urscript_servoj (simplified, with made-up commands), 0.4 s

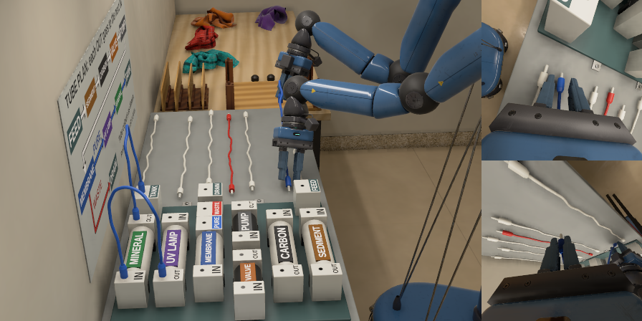R joints 38 9 110 30 -107 -61, 479 -391 114, 41 29 -87, -58 82 0, 13. L joints -42 38 50 -30 -97 -46, 549 -59 32, 22 47 -86, 97 -2 24, 29. Torso joints 726. Base. Camera 926 1297 848, -16 -86 -48, -98 20 -3
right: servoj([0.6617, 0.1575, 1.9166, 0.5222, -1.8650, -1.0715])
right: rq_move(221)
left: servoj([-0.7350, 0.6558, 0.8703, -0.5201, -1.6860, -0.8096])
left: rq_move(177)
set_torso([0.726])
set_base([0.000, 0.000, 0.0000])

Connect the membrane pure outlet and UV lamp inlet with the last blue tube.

right: servoj([0.6622, 0.1575, 1.9164, 0.5231, -1.8652, -1.0715])
right: rq_move(255)
left: servoj([-0.7326, 0.6571, 0.8633, -0.5186, -1.6840, -0.8014])
left: rq_move(255)
set_base([0.000, 0.000, -0.0001])
